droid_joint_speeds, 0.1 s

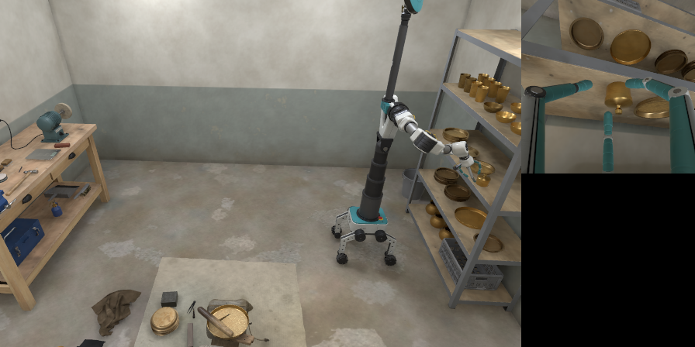R joints 28 97 -56 135 43 -37 -12, 502 -386 97, 59 14 -80, 15 95 27, 63, tips 0 -36 200, 34 19 200, -34 19 200. Torso joints 486. Base. Camera -832 -2400 1360, -3 84 -53, 100 4 0

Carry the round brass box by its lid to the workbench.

[-0.03, -0.47, -0.07, -0.15, -0.99, -0.11, 0.76, 0.77, 0.000, 0.035, 0.000, -0.034, -0.019, 0.000, 0.033, -0.019, 0.000, 0.000, 0.000, 0.000, 0.00]
